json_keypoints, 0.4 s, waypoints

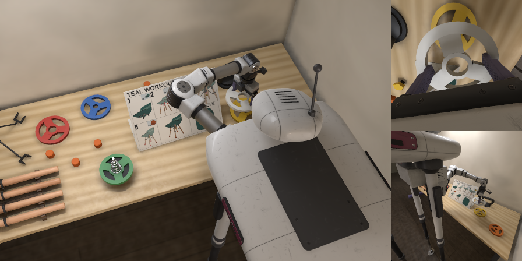R 658 -165 886, 1 0 -100, -93 -38 -1, 99. Base. Camera -341 461 2395, 50 -20 -84, -34 -94 2
{"arm": {"points": [657.7, -165.4, 1006.0, 713.5, -142.5, 886.4, 603.3, -187.5, 885.6]}, "base": [0.0, 0.0, 0.000]}

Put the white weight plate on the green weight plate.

{"arm": {"points": [634.0, -64.0, 1023.5, 694.7, -37.8, 904.1, 575.3, -89.3, 903.0]}}
